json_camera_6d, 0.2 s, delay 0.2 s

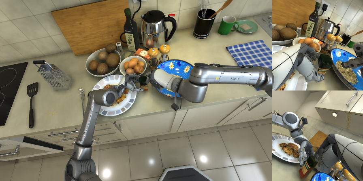R 60 -42 687, -38 8 92, -70 -67 -23, 0, tips 23 48 87, 19 52 135, 7 47 80, -11 43 72. L 25 -37 778, 87 13 48, 18 81 -55, 59, tips 12 -13 134, 25 -88 135, 6 -89 135, -11 -89 131. Camera 708, -13 -50 -86
{"right": {"position": [0.060, -0.042, 0.687], "rotation": [-0.603, 0.735, -0.310, -0.703, -0.674, -0.227], "gripper": 0.000, "thumb": [0.023, 0.048, 0.087], "index": [0.019, 0.052, 0.135], "middle": [0.007, 0.047, 0.080], "ring": [-0.011, 0.043, 0.072]}, "left": {"position": [0.025, -0.037, 0.778], "rotation": [0.463, -0.567, -0.681, 0.180, 0.813, -0.554], "gripper": 0.059, "thumb": [0.012, -0.013, 0.134], "index": [0.025, -0.088, 0.135], "middle": [0.006, -0.089, 0.135], "ring": [-0.011, -0.089, 0.131]}}

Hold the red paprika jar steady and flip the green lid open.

{"right": {"position": [0.050, -0.030, 0.713], "rotation": [-0.612, 0.731, -0.300, -0.698, -0.678, -0.229], "gripper": 0.001, "thumb": [0.023, 0.048, 0.087], "index": [0.019, 0.052, 0.135], "middle": [0.006, 0.047, 0.080], "ring": [-0.011, 0.043, 0.072]}, "left": {"position": [0.041, -0.034, 0.788], "rotation": [0.462, -0.566, -0.682, 0.176, 0.813, -0.555], "gripper": 0.049, "thumb": [0.013, -0.016, 0.134], "index": [0.025, -0.085, 0.135], "middle": [0.006, -0.085, 0.135], "ring": [-0.011, -0.086, 0.131]}}
